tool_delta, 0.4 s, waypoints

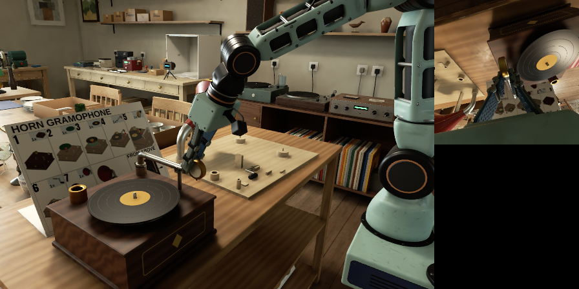R -57 290 695, -36 90 26, -58 0 -81, 13. Base. Camera 1291, 1 33 94, 100 -2 0

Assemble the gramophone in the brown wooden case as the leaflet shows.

R502500503500502500487 B500500500
